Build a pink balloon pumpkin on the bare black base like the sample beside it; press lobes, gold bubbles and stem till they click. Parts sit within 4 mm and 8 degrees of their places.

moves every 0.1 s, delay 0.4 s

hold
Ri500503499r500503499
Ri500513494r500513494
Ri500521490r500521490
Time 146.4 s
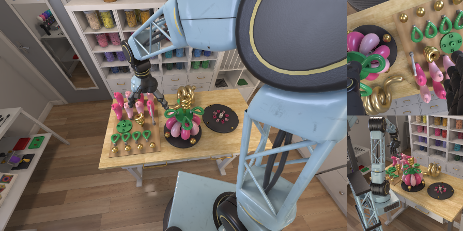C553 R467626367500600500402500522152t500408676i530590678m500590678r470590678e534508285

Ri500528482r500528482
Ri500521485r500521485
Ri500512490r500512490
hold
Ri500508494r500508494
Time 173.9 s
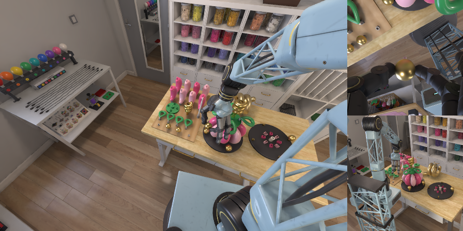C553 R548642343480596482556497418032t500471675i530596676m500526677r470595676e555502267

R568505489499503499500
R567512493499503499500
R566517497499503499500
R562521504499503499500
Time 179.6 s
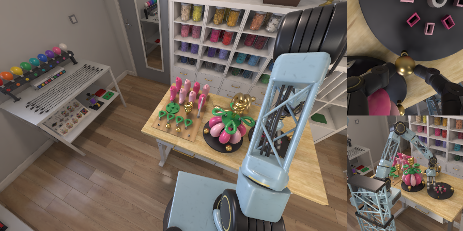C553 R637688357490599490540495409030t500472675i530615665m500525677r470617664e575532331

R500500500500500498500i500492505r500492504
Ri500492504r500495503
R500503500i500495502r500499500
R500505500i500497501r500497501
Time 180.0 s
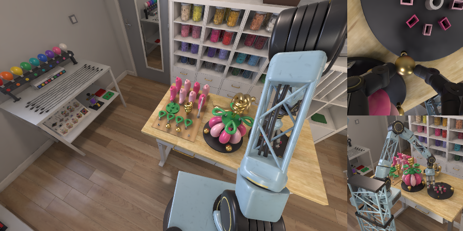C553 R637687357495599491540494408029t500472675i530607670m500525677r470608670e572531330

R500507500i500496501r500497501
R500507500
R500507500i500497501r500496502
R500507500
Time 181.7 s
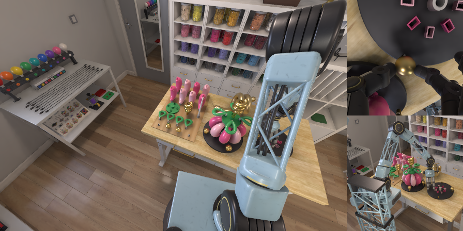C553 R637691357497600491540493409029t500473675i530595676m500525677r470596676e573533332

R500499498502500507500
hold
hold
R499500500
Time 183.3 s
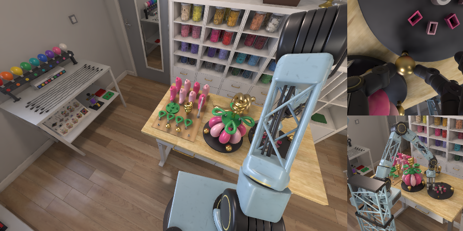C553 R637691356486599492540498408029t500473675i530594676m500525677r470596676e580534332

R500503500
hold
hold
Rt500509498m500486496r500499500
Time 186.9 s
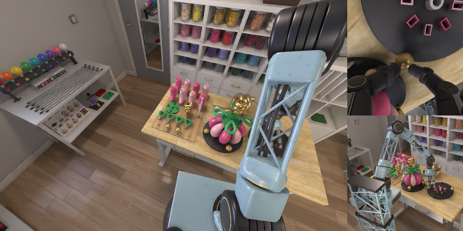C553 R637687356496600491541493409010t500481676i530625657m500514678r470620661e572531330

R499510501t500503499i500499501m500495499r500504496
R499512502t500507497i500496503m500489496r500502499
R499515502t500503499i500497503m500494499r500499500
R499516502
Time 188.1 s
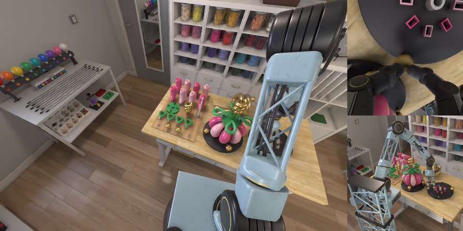C553 R638690357497600491540493409005t500485675i530616664m500513675r470615665e573532332

R499501502t500490502m500510503r500509493
R500498500t500490502m500508502
Rt500495501m500504501
Rt500498500m500501500
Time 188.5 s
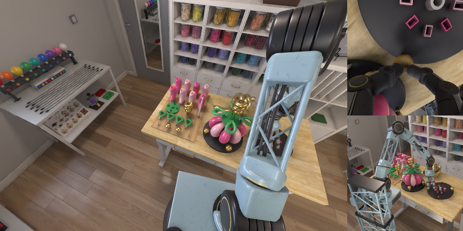C553 R637690357497599491540493409010t500483674i530620661m500517677r470619661e572532332

hold
R499499500t500499500m500501500
R500494500t500495500m500505500
R500486499t500492500m500508500
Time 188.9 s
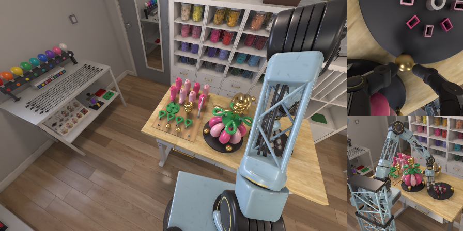C553 R637689356496600491540493409026t500475676i530625657m500523678r470625657e572532331

R499472493t500489500m500511500
R497460486t500489500m500511500
R494450476500499501500
R490447470499498502500
R484450468499498502500
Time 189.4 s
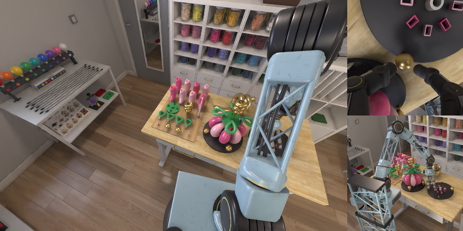C553 R637687356496600491540493409032t500471676i530625657m500527678r470625657e571530329

R478454470499498502500
R471461474498498502500
R465467479498498502500
R460472484498498502500
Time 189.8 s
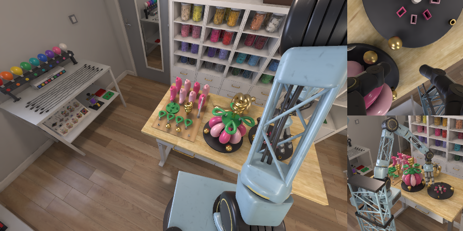C553 R634665346495599491542494410053t500461676i530625657m500537678r470625657e563515307

R452476488498498503500
R445479492498497503500
R439483497499497503500
R435486501499497503500
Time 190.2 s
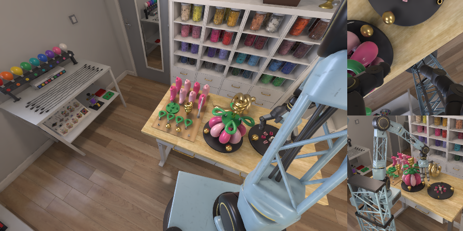C553 R623651337494599490544494411054t500460676i530625657m500538678r470625657e559506288

R432490504498497503500
R431493508498497503500
R431497512499497503500
R433501515499497504500
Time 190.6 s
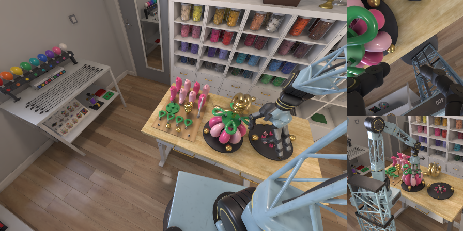C553 R602642333492599489548494412054t500460676i530625657m500538678r470625657e561501263

R434507519499497504500
R436513524499497504500
R439520528499497504500
R443526531499497504500e461508550
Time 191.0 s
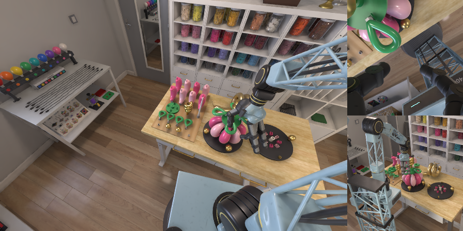C553 R570638336490599486552494415054t500460676i530625657m500538678r470625657e561501255

R450532532499497504500
R455536531499497503500
R460540530500497503500
R462544530500498503500
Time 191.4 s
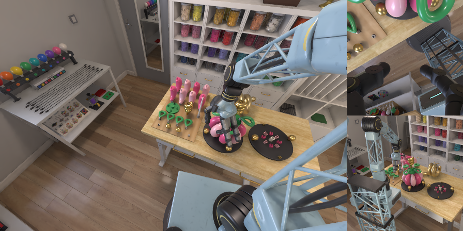C553 R548643344487598484555494417054t500460676i530625657m500538678r470625657e553502266

R463548529500498503500
R464552529500498503500
R468551526
R473547521500499502500
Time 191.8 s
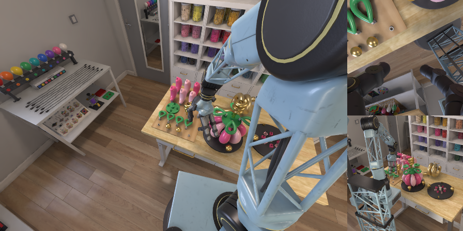C553 R529657357484597481559494420054t500460676i530625657m500538678r470625657e536508288

R481537515
R489526509
R495515504
hold
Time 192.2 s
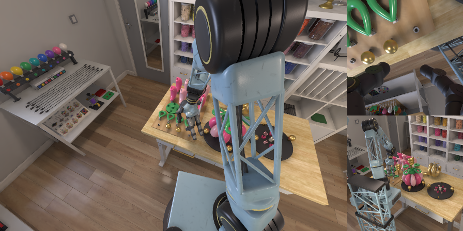C553 R513680369482596479562494422054t500460676i530625657m500538678r470625657e521524313

hold
hold
R500505500
R500510500
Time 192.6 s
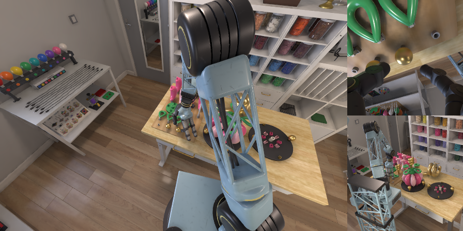C553 R509689372482596479562495422054t500460676i530625657m500538678r470625657e518529319

R500516500
R501518500t500502500m500498500
R501516500t500506500m500494500
R501512500t500509500m500491500
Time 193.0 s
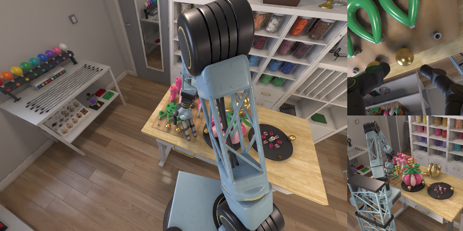C553 R508690372481596479562495422054t500460676i530625657m500538678r470625657e518529320

R500506500t500511500m500489500
Rt500503499m500497499
Rt500507498i500498502m500490497r500497502
Rt500511496i500494505m500483494r500494505
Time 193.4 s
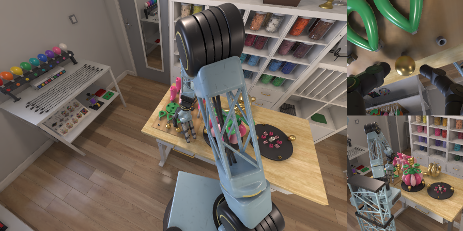C553 R509697372481596479562495422049t500463676i530625657m500535678r470625657e517533325

Rt500514496i500491508m500479493r500493506
Ri500491507m500481494r500492506
Ri500492506m500481494r500492506
Ri500492506r500492506
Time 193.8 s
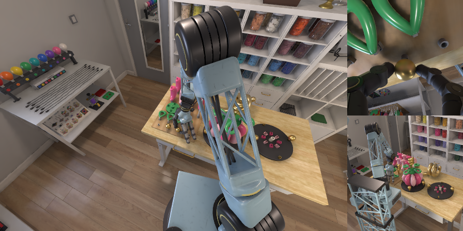C553 R509698372481596479562495422036t500469676i530624658m500528677r470623658e517534325

Ri500492505r500492505
Ri500492505r500492505
Rr500492505
R500495500i500493504r500492505
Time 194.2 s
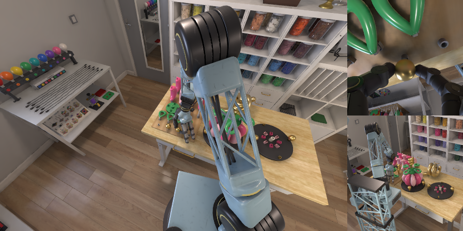C553 R509698372481596479562495422032t500471675i530615665m500526677r470615665e517534325

R501489499i500494503r500492505
R502484497
R506481493i500496502
R514475485i500496502r500499500
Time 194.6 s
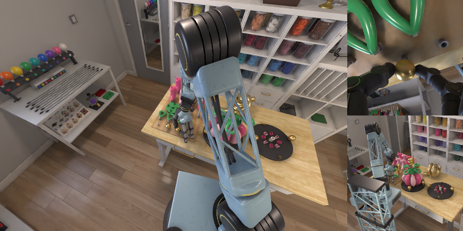C553 R509698372481596479562495422032t500471675i530605671m500526677r470605671e518533325

R523469476
R531465467
R536463462i500498501r500498501
R540463460
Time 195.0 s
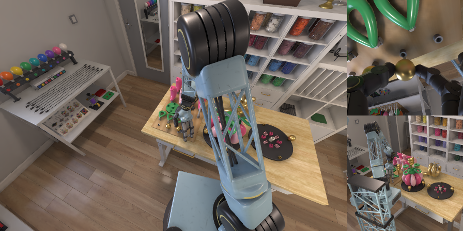C553 R510692371481596480562495422032t500471675i530600674m500526677r470599675e519530321

R542464459
R543466458
R545469459
R548473460
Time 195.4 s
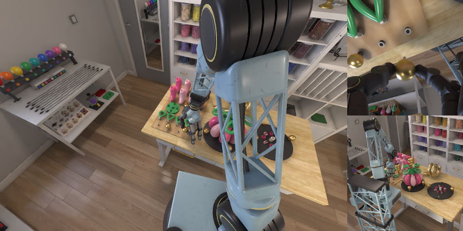C553 R521679359481596480562496422032t500471675i530597676m500526677r470598675e528517306

R551477461
R555483464
R559488467
R562494473
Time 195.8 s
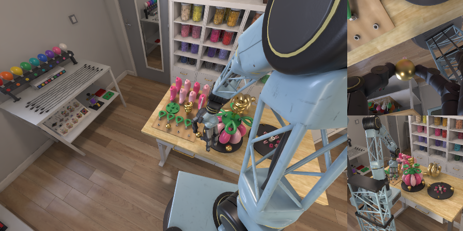C553 R539664342481596481562497422032t500471675i530596676m500526677r470596676e543506285

R565499478
R566503483
R568505488
R568508494e500509544
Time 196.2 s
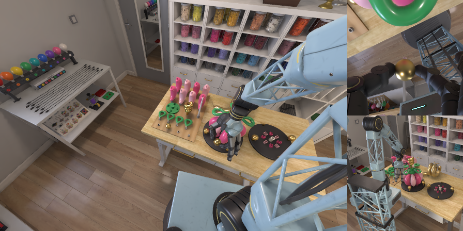C553 R561657327480596480562497421032t500471675i530596676m500526677r470596676e555502268

R568512499e503513556
R564517503499500498500
R560521504
R559523505
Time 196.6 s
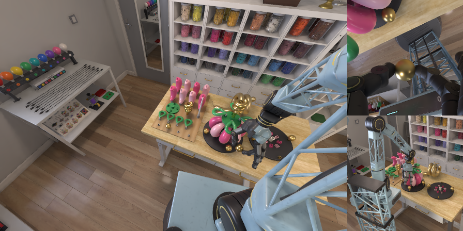C553 R588657320480596480562497422032t500471675i530596676m500526677r470596676e559502272

R559525507
R561527507
R563528507
R563529507
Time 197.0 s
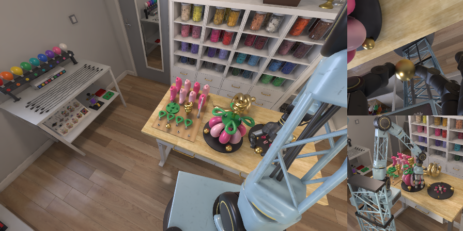C553 R614663320480596480562496421032t500471675i530596676m500526677r470596676e563509295

R563530507
R558529506
R550527505
R536522504
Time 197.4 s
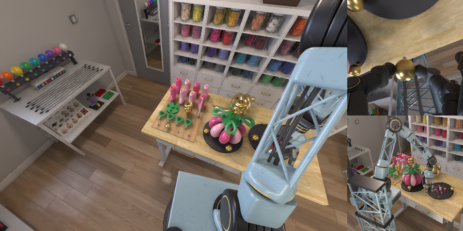C553 R642675323480596479562495422032t500471675i530596676m500526677r470596676e582525320

R523516503
R512510502
hold
hold
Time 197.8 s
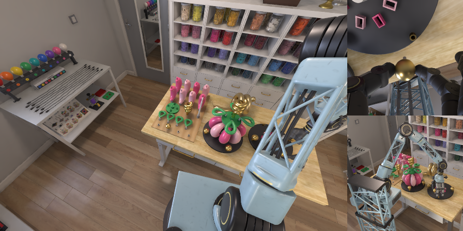C553 R661686325480596479562495422032t500471675i530596676m500526677r470596676e596536328

hold
hold
R500502499500500499500
R500504499
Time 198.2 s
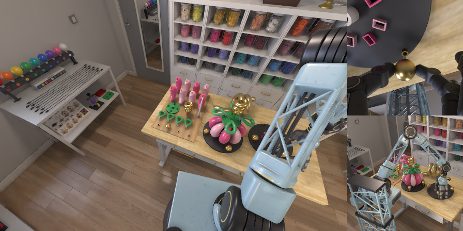C553 R668690326481596479562495422033t500471675i530596676m500527677r470596676e601541330

R499504499501500499500
R499504499501500499500
R500504499
R500505500
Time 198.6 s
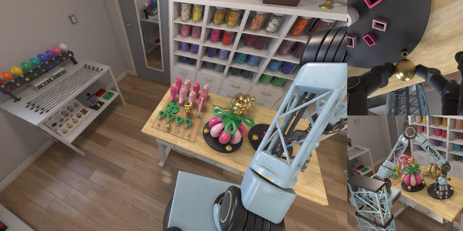C553 R668690326482596479562495422033t500470675i530596676m500527677r470596676e601541330

R500505500
R500505500
R499505500
R500505500
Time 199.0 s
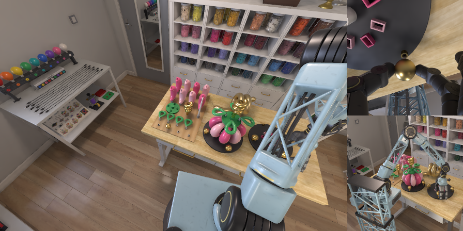C553 R668692325483597480562495422033t500470675i530596676m500527677r470596676e602541331

R500505500
R500504500
hold
R500501500
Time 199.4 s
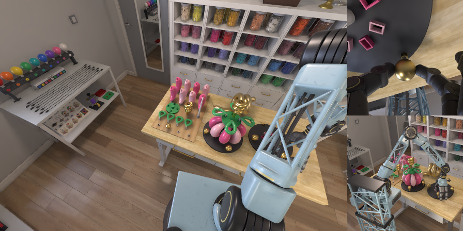C553 R668694326483597480562495422033t500470675i530596676m500527677r470596676e602542331

hold
hold
Rt500509497m500486496
Rt500503499m500496499
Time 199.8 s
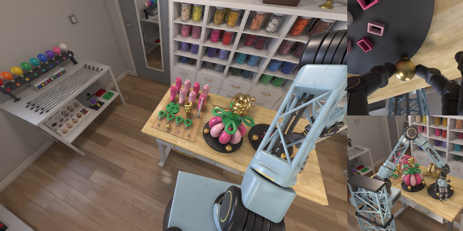C553 R668696325483597480562495422033t500470675i530596676m500527677r470596676e603543332

Rt500499500m500501500
hold
Rt500499500
Rt500499500m500500499
Rt500497500m500502500
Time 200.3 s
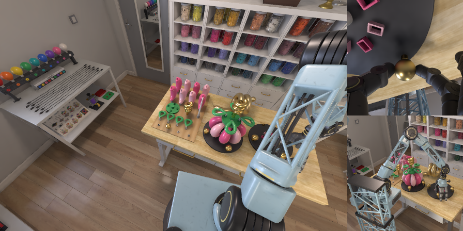C553 R668696325483597480562495422035t500470675i530596676m500528678r470596676e603543332

Rt500497500m500503500
Rt500497500
Ri500512493r500512493
R500499500i500517490r500517490
R500496500i500522486r500518489
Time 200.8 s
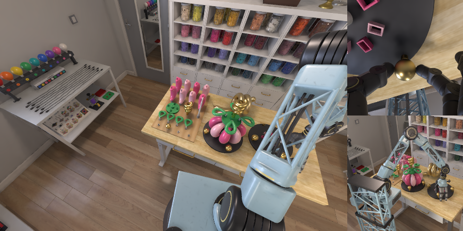C553 R668696325483597480562495422039t500468675i530596676m500530677r470596676e603543332

R500493500501500499500i500518488r500517488
R499490500502500498500i500513490m500501500r500513490
R499487499502500497500t500501500i500508493m500499500r500510492
R499486500502500496500t500504500m500496500r500506495
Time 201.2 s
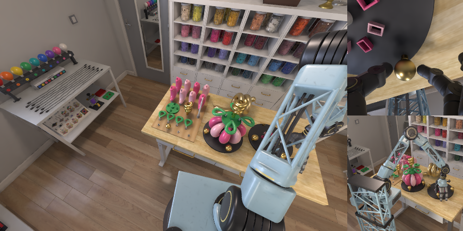C553 R668696325483597480562495422044t500465676i530604672m500532678r470604672e603543332

R500488500502500495500
R500491500503500495500t500504500m500496500
R500493500503500495500t500504500m500496500
R499495499503500496500t500504500m500496500
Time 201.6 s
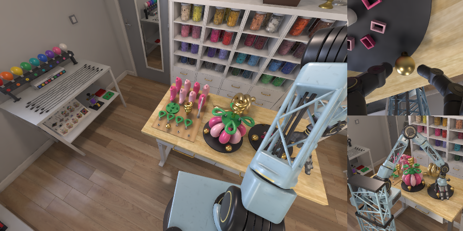C553 R668692326485597482562495421044t500465676i530621660m500532678r470622659e600539329

R500496500503500496500t500504500m500496500
R500498500502500497500t500504500m500496500
R500498500502500497500t500504500m500496500
Rt500504500m500496500
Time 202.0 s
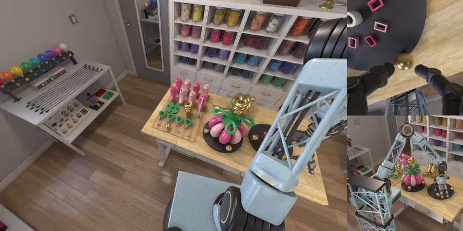C553 R668688326493599487561494421034t500470675i530620661m500527678r470624657e596533325

R499499500501500498500t500504500m500496500
Rt500504500m500496500
Rt500504500m500496500
R500501500t500504500m500496500
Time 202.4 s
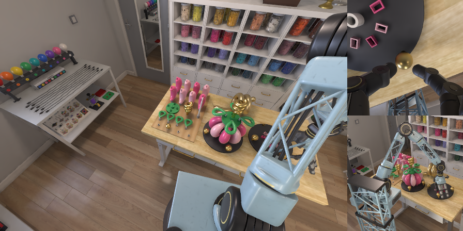C553 R668687326498599490561493421025t500474675i530620661m500522678r470624657e594531322

R501503500t500504500m500496500
R500505500t500504500m500496500
R500506500t500504500m500496500
R500507500t500504500
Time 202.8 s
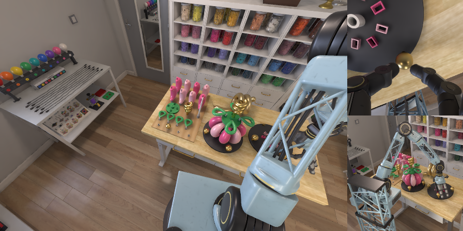C553 R668687326499600490561493421018t500478675i530620661m500519678r470624657e594530322

R500507500t500501500i500504496
R500507500t500503499i500502498m500493498r500496503
R499509501i500501499m500492497r500493506
R499511501i500500499r500493506
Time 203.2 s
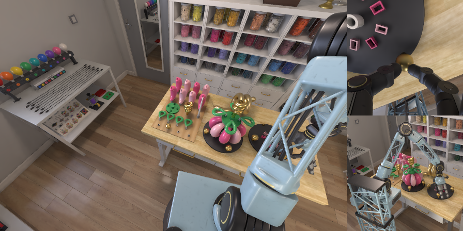C553 R668689326499600490561493421009t500482675i530620661m500514678r470624657e595531323

R499513500i500501499r500494505
R499513500i500501499r500495504
hold
hold
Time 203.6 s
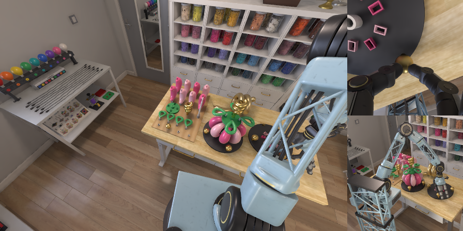C553 R669690326499600490561493421009t500484675i530618662m500516678r470621660e596532324

R499509500
R499505500t500499500m500494498r500502498
R499503500t500494501m500501499r500507494
R500500500t500491502i500505496m500505500r500510492
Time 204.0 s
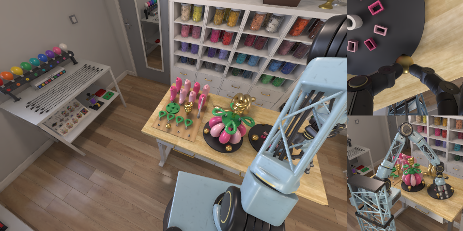C553 R669690326499600491561493421010t500484674i530615665m500517678r470615665e596533324

Rt500491502m500506500r500509493
Rt500491502
Rt500496501i500505496
Rt500499500i500505496
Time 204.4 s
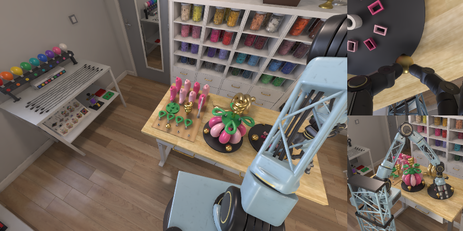C553 R668690326499600490561493421013t500482674i530615665m500518677r470620661e596532324

R499499500t500498500i500505496m500502500
R497493500t500495500i500505496m500505500
R494486499t500492500m500508500
R483476497t500489500m500511500
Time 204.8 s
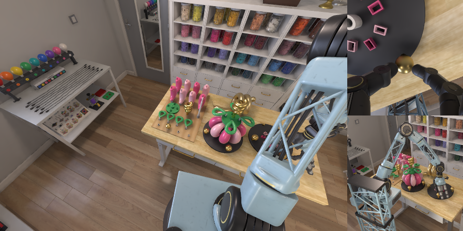C553 R668690326499600490561493421025t500474676i530619662m500523678r470625657e596532324

R471468495499500501500t500489500i500502498m500511500
R459463495
R453462494499500502500
R451465494
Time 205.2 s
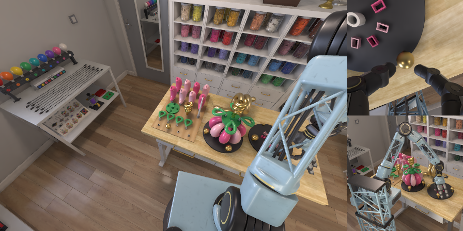C553 R665685325499600490561493421039t500468676i530623659m500530678r470625657e591528320

R452468494498500502500i500503497
R451472496498500503500
R451476497498500503500
R451478497498499503500
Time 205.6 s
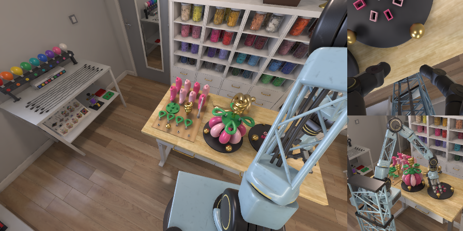C553 R647669323498599490561494421054t500461676i530623659m500537678r470625657e574515307

R449481497
R447485498498500503500
R444487500498500503500
R439489503498500503500
